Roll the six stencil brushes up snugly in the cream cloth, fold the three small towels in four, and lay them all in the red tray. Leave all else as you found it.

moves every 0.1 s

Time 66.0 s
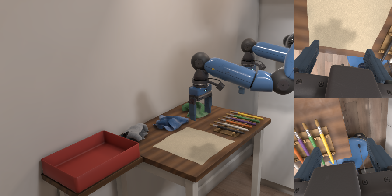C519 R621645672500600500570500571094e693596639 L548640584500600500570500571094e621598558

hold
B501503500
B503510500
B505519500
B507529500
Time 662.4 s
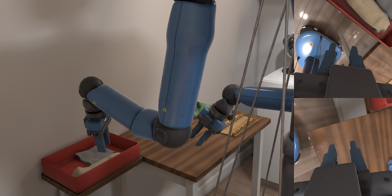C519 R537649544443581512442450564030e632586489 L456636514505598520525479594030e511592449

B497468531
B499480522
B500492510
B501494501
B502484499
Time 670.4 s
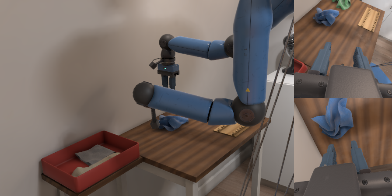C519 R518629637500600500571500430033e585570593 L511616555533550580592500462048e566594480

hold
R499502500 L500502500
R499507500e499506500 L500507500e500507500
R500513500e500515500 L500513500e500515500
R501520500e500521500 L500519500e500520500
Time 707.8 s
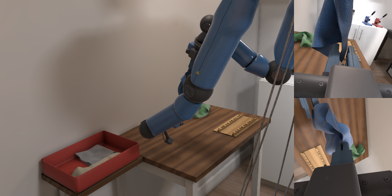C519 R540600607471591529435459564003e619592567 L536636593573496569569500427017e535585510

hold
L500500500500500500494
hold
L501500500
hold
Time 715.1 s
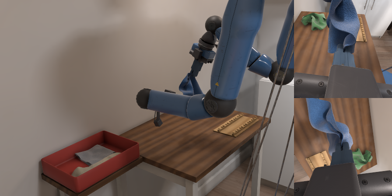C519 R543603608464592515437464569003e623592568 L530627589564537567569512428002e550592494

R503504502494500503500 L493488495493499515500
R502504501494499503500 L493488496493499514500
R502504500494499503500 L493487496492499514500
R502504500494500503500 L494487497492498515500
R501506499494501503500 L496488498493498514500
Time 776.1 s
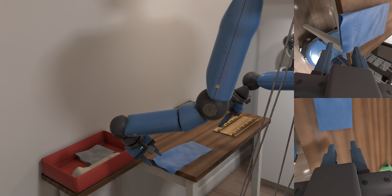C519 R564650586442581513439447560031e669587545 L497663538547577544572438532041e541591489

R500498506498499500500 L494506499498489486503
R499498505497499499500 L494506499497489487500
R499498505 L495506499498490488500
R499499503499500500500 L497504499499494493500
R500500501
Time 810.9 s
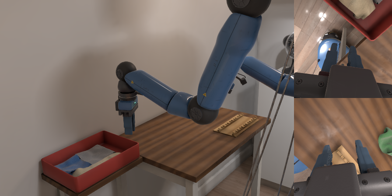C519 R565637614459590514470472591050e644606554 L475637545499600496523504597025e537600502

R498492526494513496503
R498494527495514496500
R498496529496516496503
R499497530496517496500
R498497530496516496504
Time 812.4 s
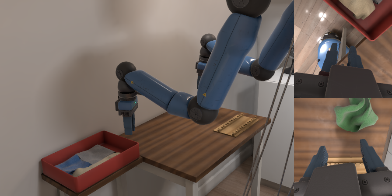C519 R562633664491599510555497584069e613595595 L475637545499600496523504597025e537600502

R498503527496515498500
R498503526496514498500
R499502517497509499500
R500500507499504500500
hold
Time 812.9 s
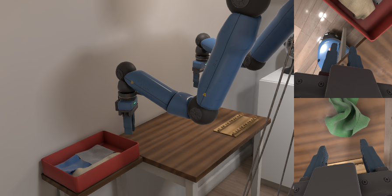C519 R561635674495600504570500571069e608587606 L475638546499600496523504597025e537600502

hold
hold
hold
hold
hold
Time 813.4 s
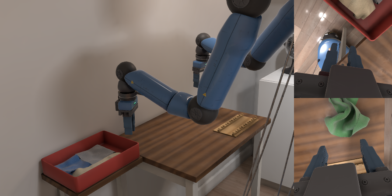C519 R562635674495600505570500571069e608587606 L475637545499600496523504597025e537600502

hold
hold
hold
R501502500502500498500 L503500501504505502503
R501505500503501496496 L506501503508511504500
R501505499503501496500 L509502503510513505500
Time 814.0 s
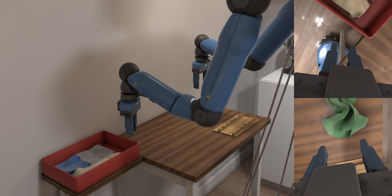C519 R562636675498600507571496571069e608587605 L476638546496600502531499595025e540602499

R501504499504501496494 L509501503511513505504
R502505499504501495500 L508501503510512504500
R502505500503502495500 L508502503510512504500
R501505500503502495500 L508502503510513504500
R501505500504501495495 L509501504510513505500
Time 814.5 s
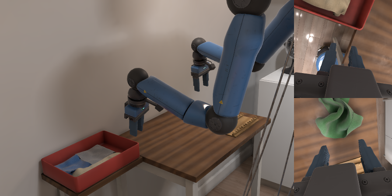C519 R562639674508599514572484568058e606588603 L481639548491596525556484581029e550605491

R502505500504501496500 L509501503510512505500
R502504500503501496500 L509501503510513504503
R502504499503501495500 L509500503510513504500
R501505499503501495495 L509501503510512505500
R501505500503501496500 L510501503510512505500
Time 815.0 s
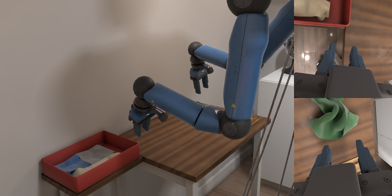C519 R563642674517597520571474565053e604588601 L486639550491589545575476562032e558606485

R502504500504501496500 L510500503510513504500
R502505500504502495500 L510500503510513504500
R502505500503502495496 L510501503510512504500
R501504500503501496500 L509501503510512505500
R501504500504501496497 L510501503510513505503
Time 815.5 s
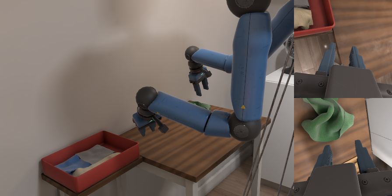C519 R564644674525594525571465561049e603588600 L491640552496579561588474540032e565606481

R502505499504501495500 L510500503510513504500
R502505499503501495500 L510500502510513504504
R501504500503501495500 L511500502510512504500
R501504500504502496495 L511500502510512504500
R502504499504502496500 L511499502510513505500
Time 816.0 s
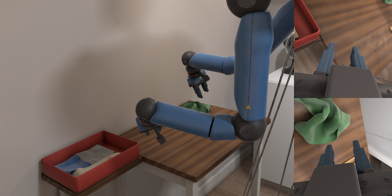C519 R565647674535589531568454556041e600587599 L497640553508564576597477509036e567606480

R502504499503501495500 L511500502510513505500
R502504500503501495500 L511500502510513504500
R501504500503501496496 L510500501510512504503
R501505499503501496500 L511500501510513505500
R501504500504501495500 L511500501510513505500
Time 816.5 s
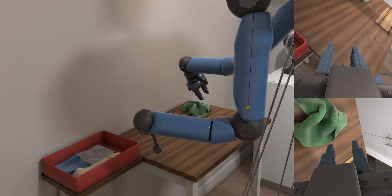C519 R566650674543583535565444552037e598586599 L504640554523550583597487481036e567606481

R502504500504501495500 L511499501510512504500
R502504499503501496495 L511500501510512504500
R502504499503502496500 L512500501509513504500
R501504500503501496500 L511500501509512504500
R500502500502500497500 L506500500506507503500
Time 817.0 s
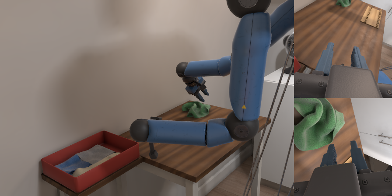C519 R567652674550577539561436547032e594583600 L509640555538537585591500459039e563606482

hold
L501500500500501500500
hold
hold
hold
R500500500500501500500 L500499500
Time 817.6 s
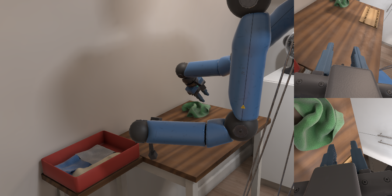C519 R567652674551577540561436547032e594583600 L510640555539537584591500458039e562606482

Re501504500 Le501504500
R500499500e503510498 Le501507500
Re504514497 Le501510500
Re503516497 Le501512500
Re503518497 Le501514500
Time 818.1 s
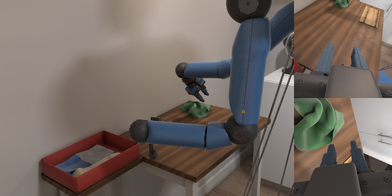C519 R567652674551577539561436546032e595588599 L510640555539537584591500458039e563610482

Re503519497 Le501516500
Re503521497 Le501518500
Re503522498 Le500519500
Re502522498 Le500520500
R500499500e501522499 Le499520500
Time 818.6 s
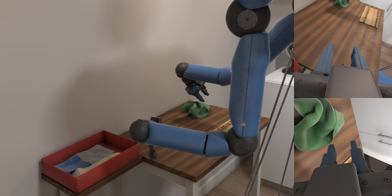C519 R567652674551577539561436546032e596600598 L510640555539537584591500458039e563620482

Re501521499 Le498521500
Re500521500 Le498521501
Re500521500 Le497521501
Re500520500 Le497521501
Re499519501 Le496520501
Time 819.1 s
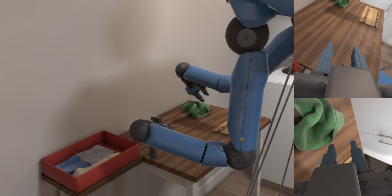C519 R567652674551577539561436546032e596611597 L510640555539537584591500458039e562632482

Re499518501 Le496520501
Re499517501 Le495518501
Re499514501 Le496515501
Re499511501 Le496513501
R500501500e499509501 Le497510501
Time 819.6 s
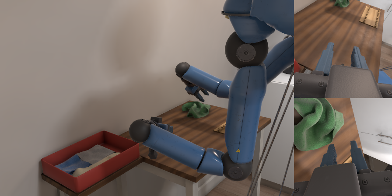C519 R567652674551577539561436546032e595620598 L509640555539537584591500458039e560641483

Re499507501 L500501499e498508501
Le498505500
hold
hold
R501501500
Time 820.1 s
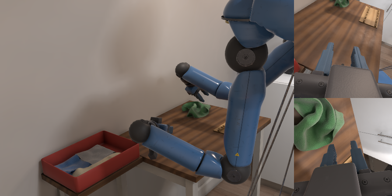C519 R567652674551577539561436546032e595622598 L509640554539537584591500458039e559643483

R501506501
R501512503501501499500
R501514503501501498500
R501513503501501498500
R501513503501501499500
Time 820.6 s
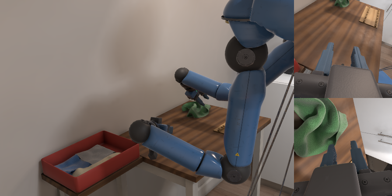C519 R567658675553575539560434545032e595621599 L509640554539537584591500458039e559643483

R501513503501501499497
R502512504501501499497
R502511504501501499500
R503511504501501499500
R504510504501501498500
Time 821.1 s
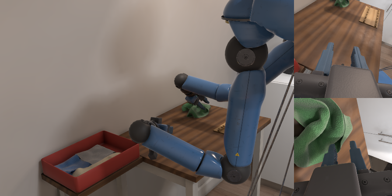C519 R568665677556573540559431542029e594620600 L509640554539537584591500458039e559643483

R505509504501501498500
R505507504501501498500
R505504505501501499500
R505501505501501500500
R506500505501502500500
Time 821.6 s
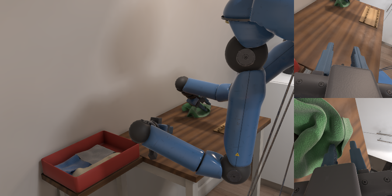C519 R571668680559570539559429539029e594619602 L509640554539537584591500458039e559643483

R507500505
R507500505500501499500
R506501504500501499500
R503500503
hold
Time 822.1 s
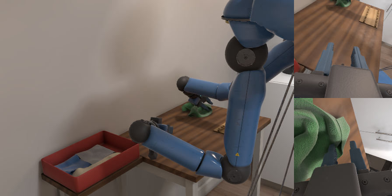C519 R574668682560570539559428538029e595618603 L509640554539537584591500458039e559643483

hold
hold
R502499498505500503500
R503499496509499506500
R504499495510499506500
R503498496511499506500
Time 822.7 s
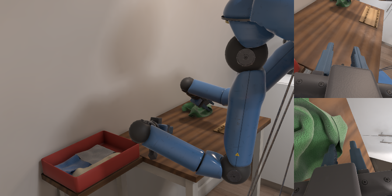C519 R575667681555569548564429529029e600625598 L509640554539537584591500458039e559643483

R502498498511499507500
R502499499510499507500
R503500501507498505500
R503501503505498503500
R504501505504498503500
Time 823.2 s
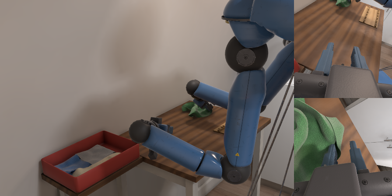C519 R576667681547566559570432521029e606631591 L509640554539537584591500458039e559643483

R504501505504498503500
R503501505503499502500
R503501505
R502500505
R502500505501499499500
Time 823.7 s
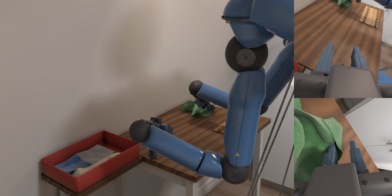C519 R578668684544565562571433520029e608632590 L509640554539537584591500458039e559643483

R502501505
R502501505
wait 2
R500500500
hold
R501500500500501501500
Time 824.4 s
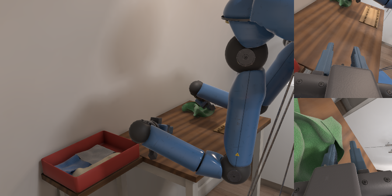C519 R579668686544564563571432520029e608632591 L509640554539537584591500458039e559643483

R502500499497503506500
R502500498495506511504
R503501498494507514500
R503501499493507515506
R503501499493507514500
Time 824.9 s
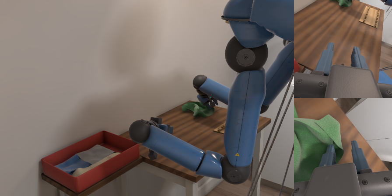C519 R580669685535577553585450517035e610632593 L509640554539537584591500458039e559643483

R502501499493507514500
R502501499493507514500
R502500499493507514505
R501500499494507514500
R501501499494507514500
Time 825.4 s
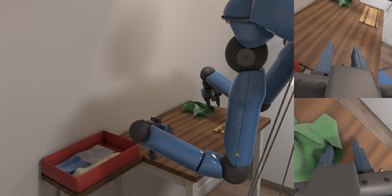C519 R581669685519590538597476510040e614631597 L509640554539537584591500458039e559643483

R501501499493507514500
R501500499493507513500
R501503499493505510500
R500506499493502507503
R500508499492501505500
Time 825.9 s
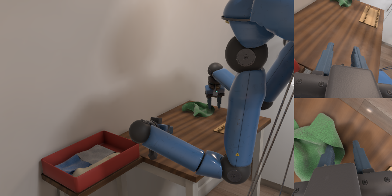C519 R581670684503596526600496501040e617630601 L509640554539537584591500458039e559643483

R501508500492501504500
R501508500493501505500
R500509499493500505500
hold
R500501500
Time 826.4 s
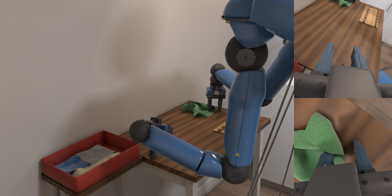C519 R581675684495599513600505500043e618628605 L509640554539537584591500458039e559643483

hold
hold
hold
R500501500
hold
